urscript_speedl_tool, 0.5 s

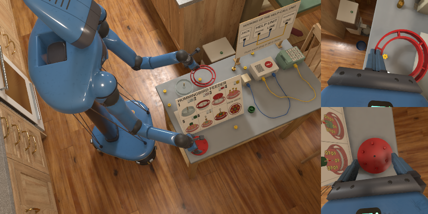R 102 1635 491, 41 90 17, 38 0 -93, 94. L 133 1586 1027, 46 86 22, 42 1 -91, 3. Base. Camera 1690, -7 91 42, 100 7 0

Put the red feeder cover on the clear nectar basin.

speedl(in_tool([0.000, 0.000, 0.000, 0.00, 0.00, 0.00]), a=5) # right
rq_move(0) # right
speedl(in_tool([-0.137, -0.018, -0.095, -0.27, 0.01, 0.52]), a=5) # left
rq_move(255) # left
set_base([0.000, 0.000, 0.000])
